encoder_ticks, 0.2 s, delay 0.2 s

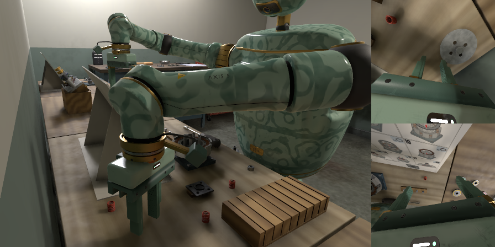R joints 122 64 -96 99 -123 123 -28, 500 -368 189, 1 0 -100, 36 -93 1, 110. L joints 106 24 -102 61 128 -98 6, 643 196 61, 1 0 -100, 87 50 0, 36. Torso joints 236. Base. Camera 764 516 342, -50 -81 -31, -86 52 2
3436,2777,951,3180,647,3452,1729,110,3253,2323,886,2746,3504,931,2117,36,236,0,0,2048

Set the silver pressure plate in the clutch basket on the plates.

3436,2776,951,3179,647,3452,1729,110,3216,2262,925,2471,3510,883,1946,36,236,0,0,2048
